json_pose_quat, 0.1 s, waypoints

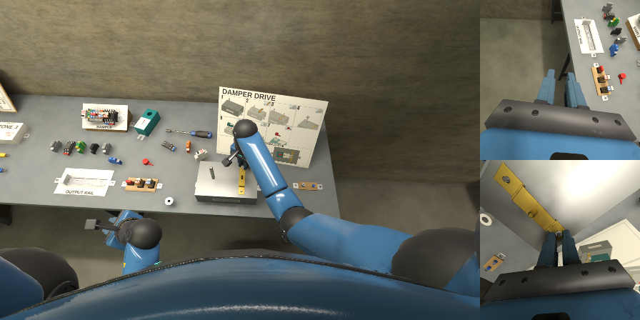R 509 -37 98, 0 0 -100, 59 81 0, 14. L 260 377 204, 26 72 -64, 94 -34 -1, 22. Base. Camera 96 -3 881, 49 -2 -87, -4 -100 0
{"right": {"position": [0.509, -0.037, 0.098], "rotation": [0.002, -0.312, -0.950, 0.000], "gripper": 0.014}, "left": {"position": [0.260, 0.377, 0.204], "rotation": [0.245, -0.742, -0.520, -0.345], "gripper": 0.022}, "base": [0.000, 0.000, 0.000]}

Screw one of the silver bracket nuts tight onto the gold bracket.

{"right": {"position": [0.511, -0.031, 0.097], "rotation": [0.002, 0.054, -0.999, 0.001]}, "left": {"position": [0.260, 0.376, 0.205]}}
